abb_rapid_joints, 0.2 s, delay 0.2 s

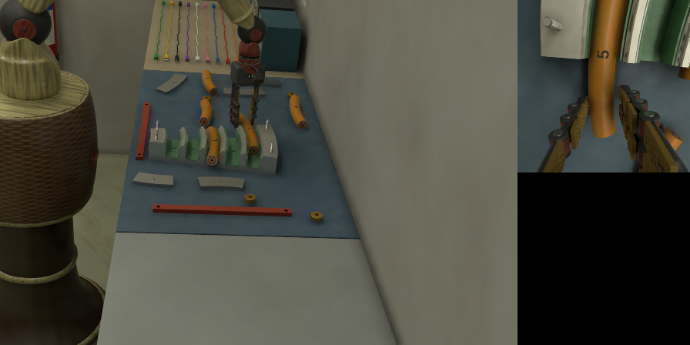R joints -18 27 31 84 0 38 -96, 605 183 46, -1 0 -100, -91 -41 1, 40. Torso joints 274. Base. Camera 641 -1599 935, 1 86 -51, 99 4 10
MoveAbsJ [-17.7,26.6,31.2,84.3,0.1,37.8,-96.4], vmax, fine, tool0;
g_MoveTo 39.9;
Set_torso [273.7];
Set_base [0.0,0.0,0.0];

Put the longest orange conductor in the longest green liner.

MoveAbsJ [-23.8,26.5,31.2,84.4,0.5,38.3,-94.6], vmax, fine, tool0;
Set_base [0.0,0.1,0.0];
